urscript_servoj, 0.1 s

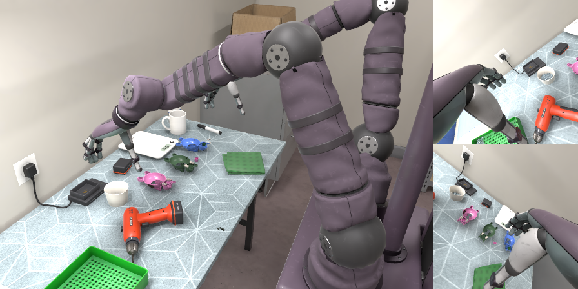R joints 7 0 3 125 -42 20 25, 542 -322 976, 0 0 -100, 100 0 0, 111, tips 15 -24 137, 20 109 141, 4 94 140, -13 102 137, -28 109 119. L joints -48 34 -38 101 -23 22 33, 668 109 965, 0 0 -100, -100 0 0, 114, tips 15 24 137, 21 -109 141, 4 -109 141, -13 -110 136, -28 -111 118. Torso joints 449. Camera 85 770 1505, 35 -79 -50, -91 -42 2
servoj([0.1144, 0.0071, 0.0490, 2.1778, -0.7367, 0.3549, 0.4364]) # right
rq_move(7) # right
set_thumb([0.015, -0.024, 0.137]) # right
set_index([0.020, 0.109, 0.141]) # right
set_middle([0.004, 0.094, 0.140]) # right
set_ring([-0.013, 0.102, 0.137]) # right
set_little([-0.028, 0.109, 0.119]) # right
servoj([-0.8447, 0.5901, -0.6599, 1.7666, -0.3955, 0.3784, 0.5819]) # left
rq_move(0) # left
set_thumb([0.015, 0.024, 0.137]) # left
set_index([0.021, -0.109, 0.141]) # left
set_middle([0.004, -0.109, 0.141]) # left
set_ring([-0.013, -0.110, 0.136]) # left
set_little([-0.028, -0.111, 0.118]) # left
set_torso([0.449])

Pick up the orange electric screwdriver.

rq_move(70) # right
set_index([0.015, 0.109, 0.141]) # right
set_middle([0.006, 0.036, 0.087]) # right
set_ring([-0.009, 0.034, 0.087]) # right
set_little([-0.025, 0.036, 0.097]) # right
